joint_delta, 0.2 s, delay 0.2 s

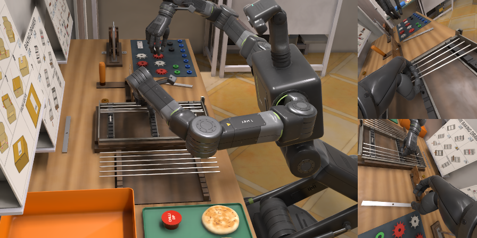R joints 126 76 -82 102 115 -81 -19, 474 -333 971, 0 0 -100, 63 77 0, 22, tips 15 28 124, 24 65 125, 6 65 125, -10 40 66, -21 40 59. L joints 105 20 -80 79 116 -73 -30, 520 -37 864, -18 0 -98, 1 100 0, 0, tips 18 -37 106, 19 -52 108, 7 -45 63, -10 -43 56, -22 -42 51. Torso joints 129. Base. Camera 639 1454 1803, -12 -83 -54, -99 11 5

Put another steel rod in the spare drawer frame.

R500500500500500500500501t500500500m500500500r500500499l500500499 L491499499500496502492500t500498499i500503498m500500500r500500500l500500500 B500500500
